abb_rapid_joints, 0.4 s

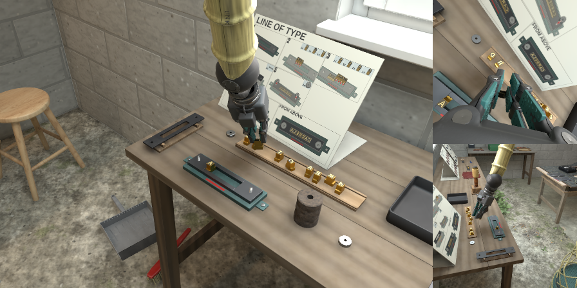R joints 124 24 5 103 52 9 -102, 817 -352 865, 45 2 -89, 42 -89 19, 15. Torso joints 705. Base. Camera 150 -764 1416, 62 50 -61, 63 -77 0
MoveAbsJ [124.0,23.6,5.5,102.8,51.9,9.1,-101.8], vmax, fine, tool0;
g_MoveTo 14.9;
Set_torso [705.4];
Set_base [0.0,0.0,0.0];

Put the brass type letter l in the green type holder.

MoveAbsJ [123.9,25.5,11.3,109.0,57.3,33.3,-84.3], vmax, fine, tool0;
g_MoveTo 0.1;
Set_torso [706.3];
